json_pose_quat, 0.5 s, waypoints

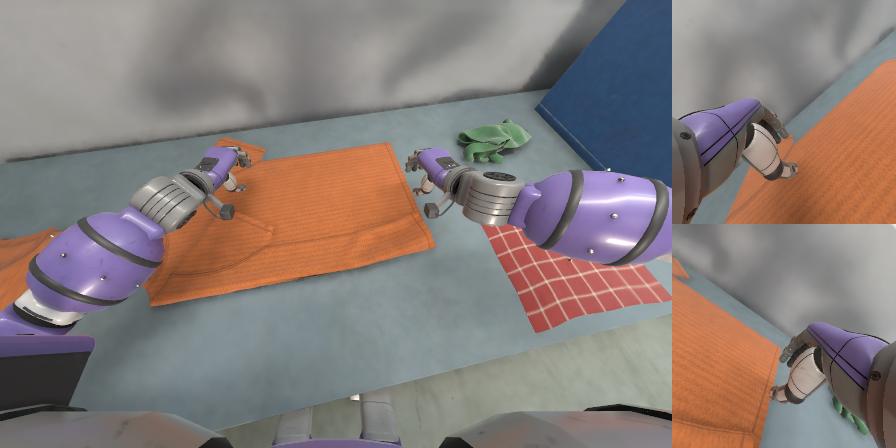R 497 -194 885, 33 7 -94, 92 20 34, 42, tips 15 19 124, 21 76 126, 4 75 125, -12 76 122. L 507 229 887, 42 -7 -91, -90 13 -42, 42, tips 15 -19 124, 21 -75 125, 4 -75 125, -12 -75 122. Base. Head 0 62. Camera 139 0 1322, 47 0 -88, 0 -100 0
{"right": {"position": [0.497, -0.194, 0.885], "rotation": [0.109, 0.620, 0.765, 0.135], "gripper": 0.042, "thumb": [0.015, 0.019, 0.124], "index": [0.021, 0.076, 0.126], "middle": [0.004, 0.075, 0.125], "ring": [-0.012, 0.076, 0.122]}, "left": {"position": [0.507, 0.229, 0.887], "rotation": [0.139, -0.639, 0.739, -0.165], "gripper": 0.042, "thumb": [0.015, -0.019, 0.124], "index": [0.021, -0.075, 0.125], "middle": [0.004, -0.075, 0.125], "ring": [-0.012, -0.075, 0.122]}, "base": [0.000, 0.000, 0.000], "head": [-0.001, 1.083]}

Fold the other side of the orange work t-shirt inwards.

{"right": {"position": [0.643, -0.161, 0.863], "rotation": [0.006, 0.631, 0.776, 0.010]}, "left": {"position": [0.662, 0.334, 0.864], "rotation": [0.009, -0.769, 0.639, -0.010], "index": [0.021, -0.076, 0.125]}, "head": [0.000, 1.082]}
